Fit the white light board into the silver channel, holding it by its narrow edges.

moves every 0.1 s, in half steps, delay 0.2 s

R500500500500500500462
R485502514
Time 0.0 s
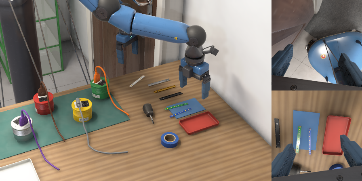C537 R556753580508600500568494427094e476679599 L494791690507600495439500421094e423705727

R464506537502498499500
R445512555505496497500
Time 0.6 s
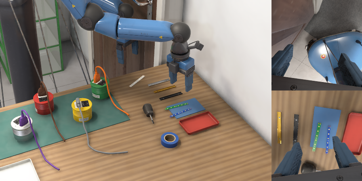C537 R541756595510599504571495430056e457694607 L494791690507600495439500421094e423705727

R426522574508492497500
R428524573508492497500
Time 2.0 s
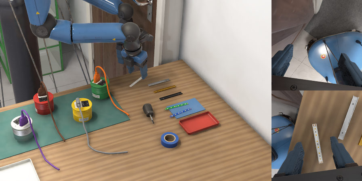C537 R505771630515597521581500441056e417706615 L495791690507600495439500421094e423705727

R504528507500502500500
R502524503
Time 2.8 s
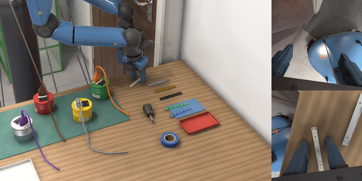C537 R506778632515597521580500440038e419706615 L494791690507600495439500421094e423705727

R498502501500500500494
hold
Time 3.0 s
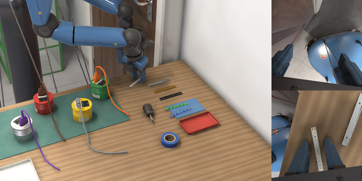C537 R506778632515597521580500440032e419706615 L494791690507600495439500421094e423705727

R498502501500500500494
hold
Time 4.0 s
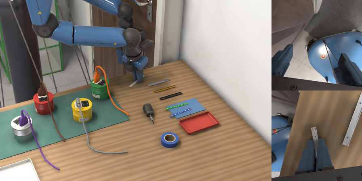C537 R506778632515597521580500440009e419706615 L494791690507600495439500421094e423705727

R500494500
R500488500
R499480498
R499482498
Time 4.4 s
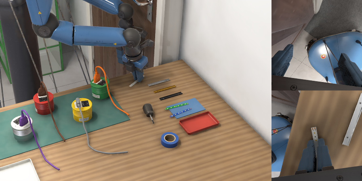C537 R506777632515597521580500440009e419706615 L495791690507600495439500421094e423705727

hold
hold
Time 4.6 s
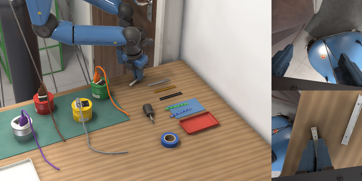C537 R506775632515597521580500440009e418706615 L495791690507600495439500421094e423705727

hold
R514494500501508502500
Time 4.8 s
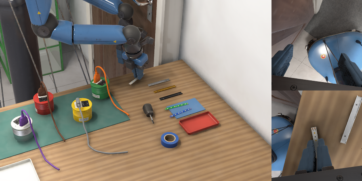C537 R506775632515597521580500440009e418706615 L494791690507600495439500421094e423705727

R527488502501516502500
R539486502502522503500
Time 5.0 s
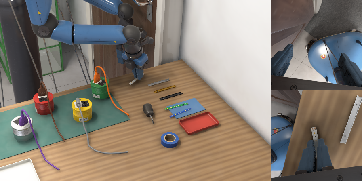C537 R507774632515597521579501438009e419706615 L494791690507600495439500421094e423705727

R546488502500528504500
R548492501500530504500
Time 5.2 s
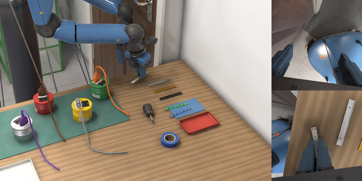C537 R511773632516597520573502432009e423706615 L494791690507600495439500421094e423705727

R548498501503530505500
R548506501503530505500
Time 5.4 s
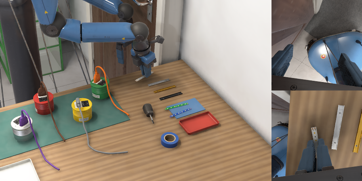C537 R517772632516597518565503424009e428705616 L494791690507600495439500421094e423705727

R545510500500528504500
R536512501499522503500
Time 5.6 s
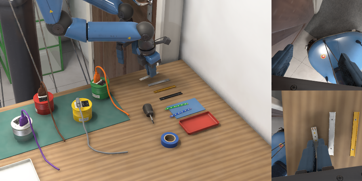C537 R522773632516597518555506417009e434704616 L494791690507600495439500421094e423705727

R526510500501516502500
R512504500
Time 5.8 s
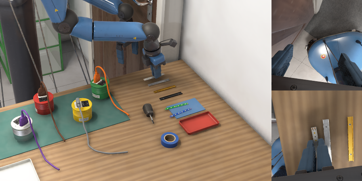C537 R527774632516597516547506412009e439702617 L494791690507600495439500421094e423705727

R503500501500504500500
hold
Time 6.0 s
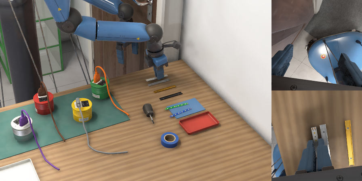C537 R528775632516597516544507411009e441702617 L495791690507600495439500421094e423705727

hold
R502502492
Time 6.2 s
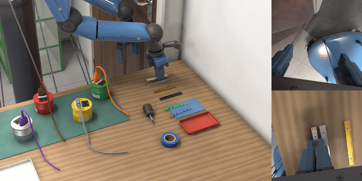C537 R528775632516597515543507410009e441702617 L494791690507600495439500421094e423705727

R507506484
R508506486499498503500
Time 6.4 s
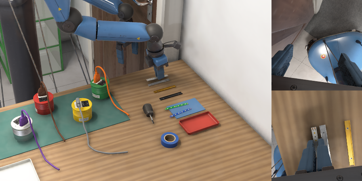C537 R528775632516597515543507410009e441702617 L494791690507600495439500421094e423705727

R507506489498496504500
R505504492
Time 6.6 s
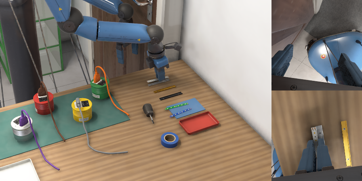C537 R529776630515598515544507410009e442701617 L494791690507600495439500421094e423705727

R501502494499500503500
R500500496499502503500
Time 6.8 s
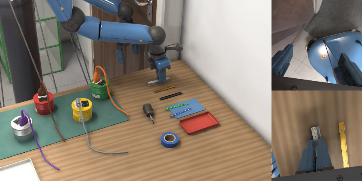C537 R530777629514598515545507411009e444701616 L495791690507600495439500421094e423705727

R501500497498504501500
hold
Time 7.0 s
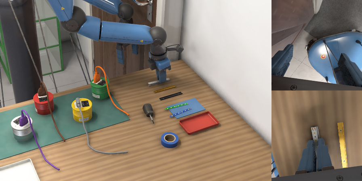C537 R530777629513598515544507411009e444700616 L494791690507600495439500421094e423705727

R502502499500504500500
hold
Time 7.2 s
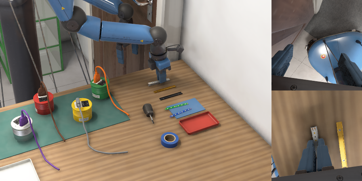C537 R530777628513598514543507410009e445700616 L494791690507600495439500421094e423705727

R499502498499498503500
R500502500
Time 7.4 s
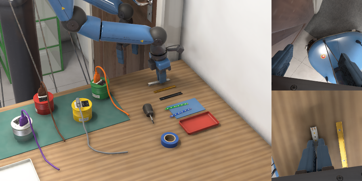C537 R530777628514598514542507409009e445700616 L494791690507600495439500421094e423705727

R500502500499498503500
R500502500
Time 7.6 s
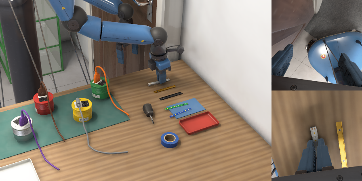C537 R530777628512598514543507410009e446700616 L494791690507600495439500421094e423705727

R500502500498500501500
hold
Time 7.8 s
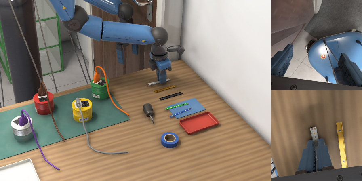C537 R530778628511598514543507410009e446700616 L494791690507600495439500421094e423705727

hold
R500502500500500500509
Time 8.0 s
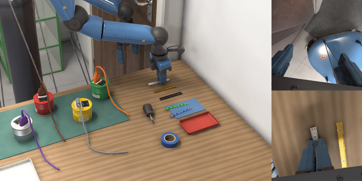C537 R530778628511599513543507410009e446700617 L494791690507600495439500421094e423705727

hold
hold
hold
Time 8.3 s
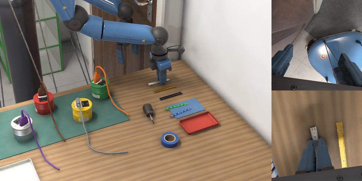C537 R530778628511599513543507410013e446700617 L494791690507600495439500421094e423705727

R500496500500500500506
R500492500
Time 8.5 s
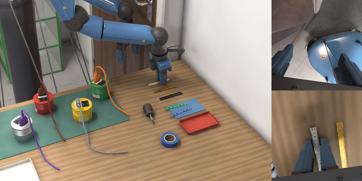C537 R530778628511599513543507410018e446700617 L494791690507600495439500421094e423705727

R498484501500500500540
R497468499500500500540
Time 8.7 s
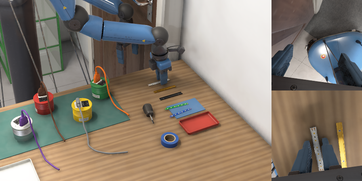C537 R530777628511599513543507410024e446700617 L495791690507600495439500421094e423705727

R496452498500500500532
R493438497
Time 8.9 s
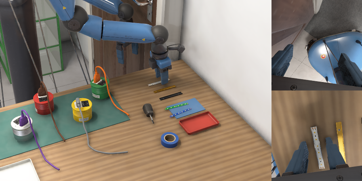C537 R530774628511599513543507410052e445700617 L494791690507600495439500421094e423705727

R491436496
R490448495
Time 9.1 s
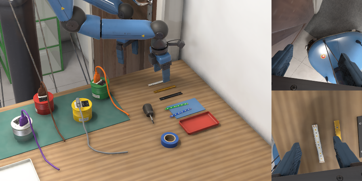C537 R529767628511599513543507410070e443701616 L494791690507600495439500421094e423705727

R493466497
R497486499
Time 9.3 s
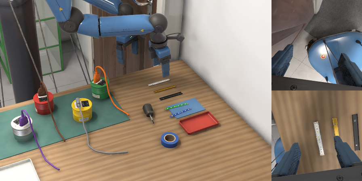C537 R528761627512599513543507410070e441702616 L494791690507600495439500421094e423705727

hold
hold
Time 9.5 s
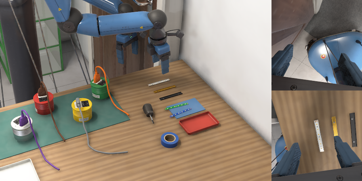C537 R528759627511599513543507410070e441702616 L494791690507600495439500421094e423705727

hold
hold
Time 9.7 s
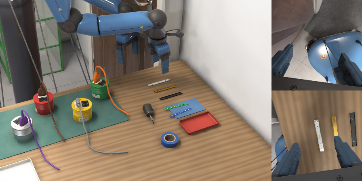C537 R528759627511599513543507410070e441702616 L494791690507600495439500421094e423705727

hold
hold
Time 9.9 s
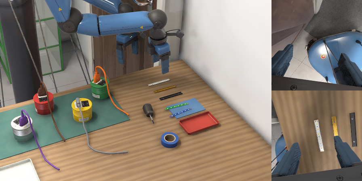C537 R528759627511599513543507410070e441702616 L494791690507600495439500421094e423705727

hold
hold
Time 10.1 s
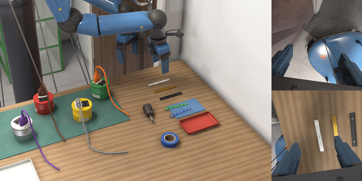C537 R528759627511599513543507410070e441702616 L494791690507600495439500421094e423705727

hold
hold
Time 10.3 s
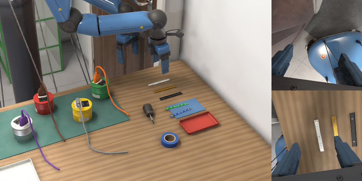C537 R528759627511599513543507410070e441702616 L494791690507600495439500421094e423705727

done
